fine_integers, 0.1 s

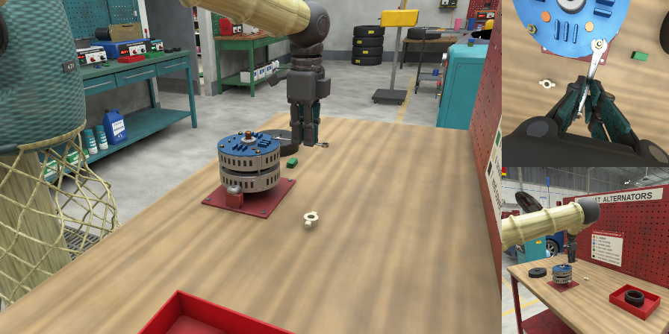R 845 -208 150, 1 1 -100, 45 89 1, 11. Camera 802 -954 424, -10 90 -42, 100 9 -4
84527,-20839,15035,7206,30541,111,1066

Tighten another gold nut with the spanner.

84191,-21744,14996,8808,30164,-2,40
